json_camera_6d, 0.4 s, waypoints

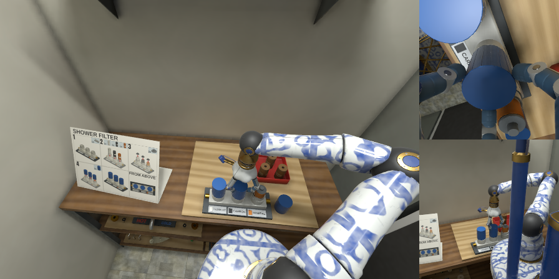R 123 182 733, -1 68 73, 85 -37 36, 57, tips 0 -36 147, 31 18 147, -31 18 146. Base. Head 5 47. Camera 821, 0 -68 -73
{"arm": {"position": [0.123, 0.182, 0.733], "rotation": [-0.520, -0.628, 0.579, 0.854, -0.374, 0.361], "gripper": 0.057, "thumb": [0.000, -0.036, 0.147], "index": [0.031, 0.018, 0.147], "middle": [-0.031, 0.018, 0.146]}, "base": [0.000, 0.000, 0.000], "head": [0.079, 0.822]}

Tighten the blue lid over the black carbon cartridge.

{"arm": {"position": [0.123, 0.174, 0.724], "rotation": [-0.941, -0.252, 0.226, 0.339, -0.683, 0.647], "gripper": 0.067, "thumb": [0.000, -0.041, 0.147], "index": [0.036, 0.021, 0.147], "middle": [-0.036, 0.020, 0.146]}, "base": [0.000, 0.000, 0.000], "head": [0.078, 0.822]}
